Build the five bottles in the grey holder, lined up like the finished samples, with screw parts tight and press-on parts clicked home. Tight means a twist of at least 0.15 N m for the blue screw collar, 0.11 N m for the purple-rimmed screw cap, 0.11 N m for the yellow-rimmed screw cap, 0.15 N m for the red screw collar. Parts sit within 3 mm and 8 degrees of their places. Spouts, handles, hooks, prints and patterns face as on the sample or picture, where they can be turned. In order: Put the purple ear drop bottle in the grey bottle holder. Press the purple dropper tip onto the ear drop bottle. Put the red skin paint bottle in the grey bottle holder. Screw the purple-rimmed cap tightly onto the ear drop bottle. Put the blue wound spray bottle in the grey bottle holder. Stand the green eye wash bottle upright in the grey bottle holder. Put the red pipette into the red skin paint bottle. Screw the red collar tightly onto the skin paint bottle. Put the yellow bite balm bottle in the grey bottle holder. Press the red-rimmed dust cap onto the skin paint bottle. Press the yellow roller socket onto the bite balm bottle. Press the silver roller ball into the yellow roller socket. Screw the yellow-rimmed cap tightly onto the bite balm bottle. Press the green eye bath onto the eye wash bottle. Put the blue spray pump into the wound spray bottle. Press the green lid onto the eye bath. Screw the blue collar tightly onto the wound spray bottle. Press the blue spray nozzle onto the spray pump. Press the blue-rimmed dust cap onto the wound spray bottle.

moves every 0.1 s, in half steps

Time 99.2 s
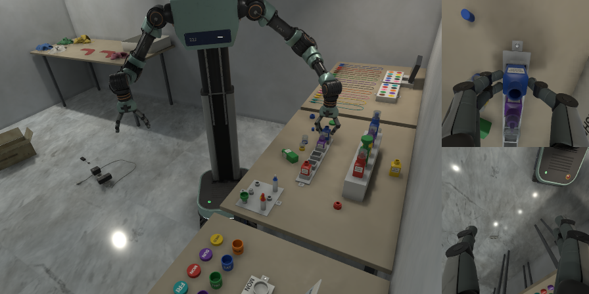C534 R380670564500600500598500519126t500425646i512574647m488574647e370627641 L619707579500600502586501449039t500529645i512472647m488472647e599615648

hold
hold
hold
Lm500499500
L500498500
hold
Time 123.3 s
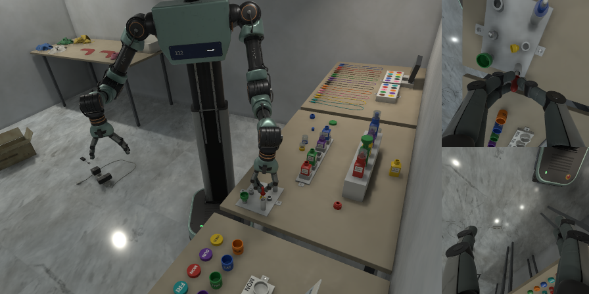C534 R368671510500600500598500519126t500425646i512574647m488574647e359627588 L526697469490600500595509471004t500511645i512492645m488488646e531632549

L517452514500494500500
L538464533500482500500
L558472550501472499500
L563480558501468499500
L565482557500466500500
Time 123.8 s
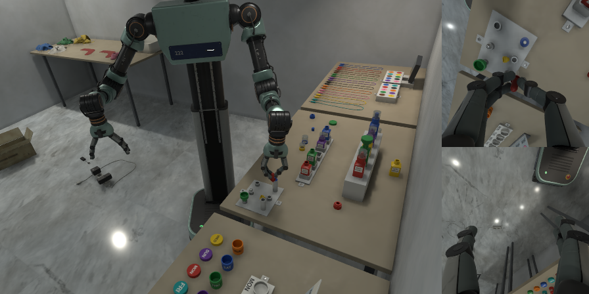C534 R368671510500600500598500519126t500425646i512574647m488574647e359627588 L537689478491600498599508489004t500511645i512492645m488488646e541636559

L559484554500464500500
L558486550500464500500
L554488548501464501500
L552486547501464501500
L554486548500464500500
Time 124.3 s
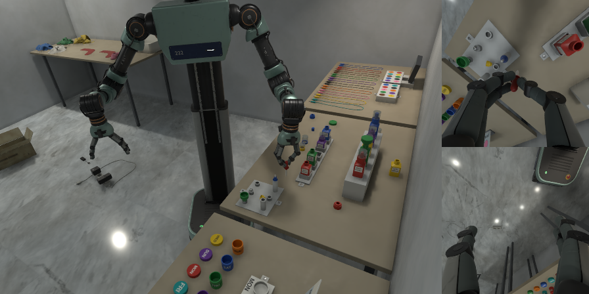C534 R368671510500600500598500519126t500425646i512574647m488574647e359627588 L552685491492600496597509522004t500511645i512492645m488488646e558636573

L554488548500464500500
L558488552500464500500
L562488554500464500500
L562490554499466501500
L561490555499470501500
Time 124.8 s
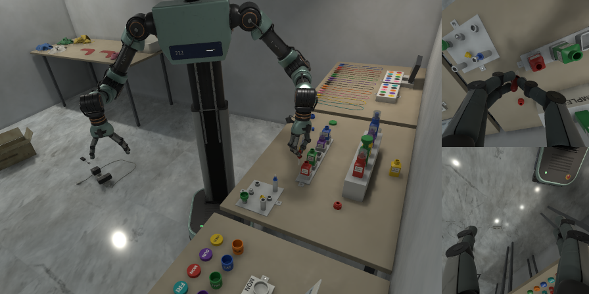C534 R368671510500600500598500519126t500425646i512574647m488574647e359627588 L569682506494600492583509555004t500511645i512492645m488488646e580624588

L555494550500476503500
L544498541501484501500
L528504528500492500500
L517506517
hold
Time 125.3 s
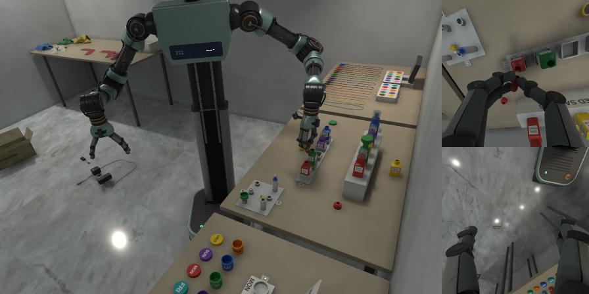C534 R368670510500600500598500519126t500425646i512574647m488574647e359627588 L578683514494600492577510563004t500511645i512492645m488488646e594608595

L501500504
hold
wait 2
L499504501497500500500
L497510500494500497500
L497518503
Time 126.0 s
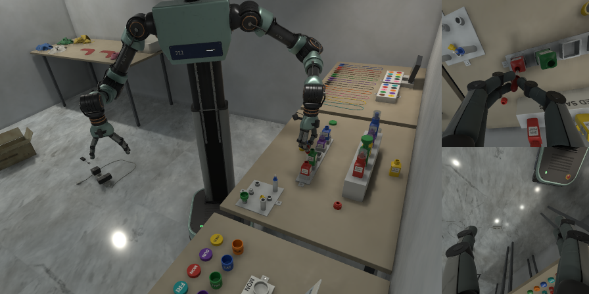C534 R368670510500600500598500519126t500425646i512574647m488574647e359627588 L578684514495599491577510563004t500511645i512492645m488488646e593608596

L499522501496498499500
L500532503
L500540503500500500500
L499536501
L499530501
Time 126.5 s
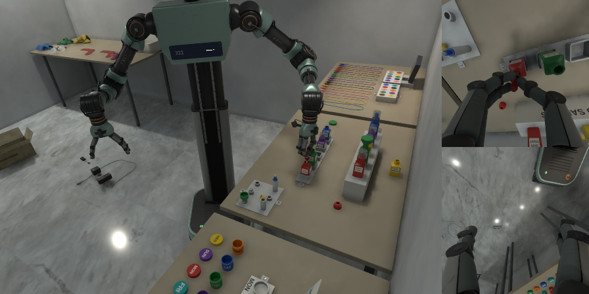C534 R368670510500600500598500519126t500425646i512574647m488574647e359627588 L577693514495599489577511563004t500511645i512492645m488488646e587616597

L500522503
L500514503
L500506503
hold
hold
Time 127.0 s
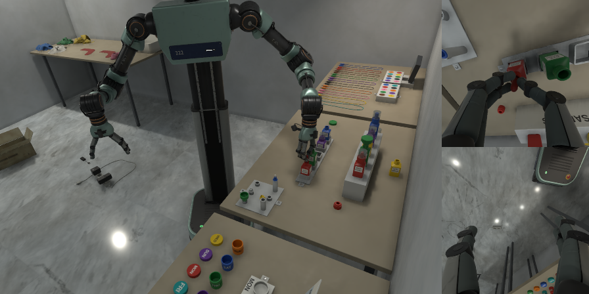C534 R368670510500600500598500519126t500425646i512574647m488574647e359627588 L577697514496599489577510563004t500511645i512492645m488488646e584619598

hold
Lt500499499m500502499
L499498501t500501500m500501500
Lt500502500i500498500m500498500
Lt500503500i500497500m500497500
Lt500504500i500495500m500496500
